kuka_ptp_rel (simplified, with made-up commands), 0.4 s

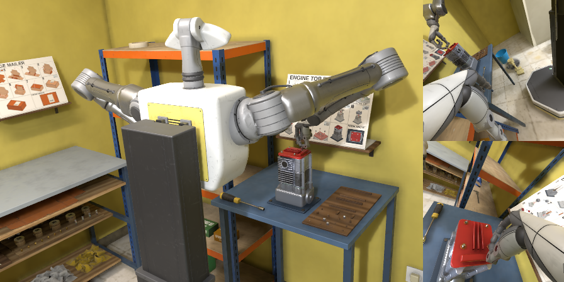R joints 94 56 -110 116 62 -20 40, 616 -71 246, -1 4 -100, 53 85 3, 0, tips 18 43 122, 20 61 124, 7 49 68, -11 46 60. L joints 15 102 -65 141 81 -16 -36, 312 358 117, 0 0 -100, -30 95 0, 74, tips 9 10 133, 16 -112 134, 6 -47 81, -11 -43 72. Torso joints 875. Base. Camera -827 -788 817, 73 61 -31, 62 -78 -8

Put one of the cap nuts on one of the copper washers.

R: PTP_REL {A1 -8.21, A2 0.68, A3 9.10, A4 3.26, A5 -15.90, A6 -15.03, A7 22.05}
L: PTP_REL {A1 0.11, A2 0.08, A3 0.05, A4 0.07, A5 0.17, A6 -0.09, A7 -0.01}
L: GRIP(73.9)
SET_torso({t1 -0.9})
